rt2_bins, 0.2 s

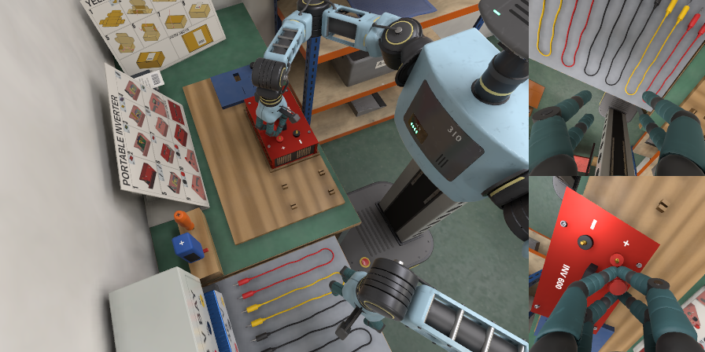R 408 -271 122, 0 0 -100, 87 49 0, 0, tips 19 -5 131, 19 7 131, -19 8 131, -19 -4 131. L 419 242 183, 0 0 -100, 43 -90 0, 66, tips 18 41 131, 19 -41 131, -19 -41 131, -19 41 131. Base. Camera 578 235 896, -10 -43 -90, -93 36 -6

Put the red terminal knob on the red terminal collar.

0 123 136 128 129 128 129 255 128 128 128 128 128 128 128 128 128 128 128 128 128 128 128 128 128 128 104 128 128 128 128 128 128 128 128 128 128 128 128 128 128 128
